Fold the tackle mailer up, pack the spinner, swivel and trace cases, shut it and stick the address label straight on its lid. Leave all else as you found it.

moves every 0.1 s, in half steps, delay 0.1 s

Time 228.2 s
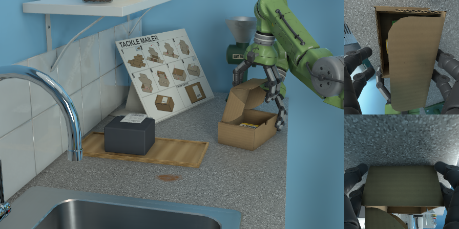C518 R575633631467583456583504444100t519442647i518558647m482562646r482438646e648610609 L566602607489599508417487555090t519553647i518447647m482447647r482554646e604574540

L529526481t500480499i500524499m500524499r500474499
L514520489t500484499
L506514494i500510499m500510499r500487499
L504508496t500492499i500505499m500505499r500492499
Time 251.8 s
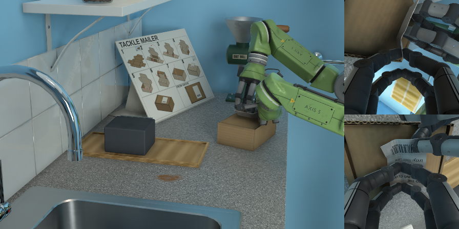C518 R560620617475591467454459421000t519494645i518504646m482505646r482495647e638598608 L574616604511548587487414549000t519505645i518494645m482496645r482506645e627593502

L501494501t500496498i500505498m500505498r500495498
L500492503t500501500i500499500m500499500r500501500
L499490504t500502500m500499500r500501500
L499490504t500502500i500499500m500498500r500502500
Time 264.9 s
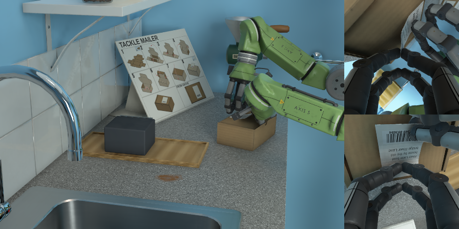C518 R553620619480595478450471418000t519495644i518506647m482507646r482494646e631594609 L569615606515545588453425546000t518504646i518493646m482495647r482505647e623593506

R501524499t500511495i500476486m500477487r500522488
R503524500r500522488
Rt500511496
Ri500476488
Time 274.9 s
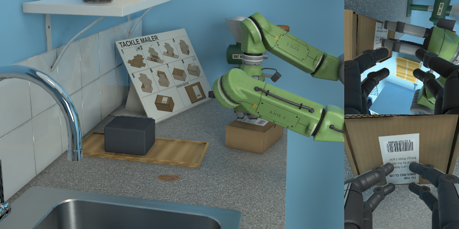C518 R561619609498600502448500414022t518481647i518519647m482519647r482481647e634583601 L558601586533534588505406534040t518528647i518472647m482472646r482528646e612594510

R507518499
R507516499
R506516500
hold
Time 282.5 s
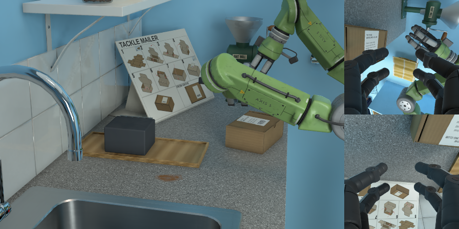C518 R568600640455589511468496405040t519471647i518528647m482528647r482472647e648593605 L552591587533534588505406535040t518528647i518472647m482472646r482528646e603590513

R503496500501500501500 L501498499
hold
hold
R501500499
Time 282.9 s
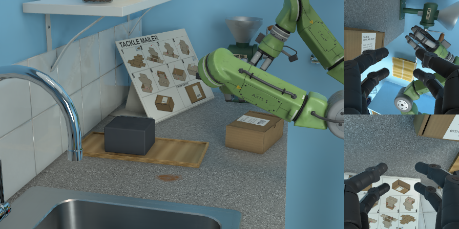C518 R568598641453587512468496405040t519471647i518528647m482528647r482472647e648594605 L551589587533534588505406535040t518528647i518472647m482472646r482528646e601589513

hold
hold
hold
hold
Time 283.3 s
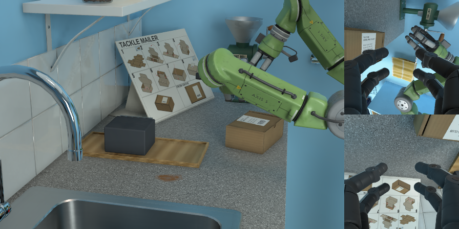C518 R567598641453588512468496405040t519471647i518528647m482528647r482472647e648594605 L550589587533534588505406535040t518528647i518472647m482472646r482528646e601589513

hold
hold
hold
hold
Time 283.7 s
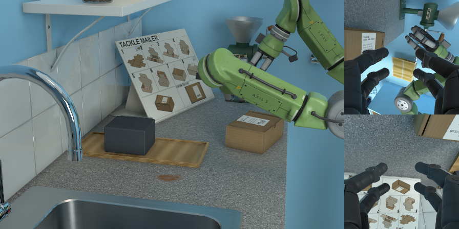C518 R568598641453587512468496405040t519471647i518528647m482528647r482472647e648594605 L551589587533534588505406535040t518528647i518472647m482472646r482528646e601589513

done
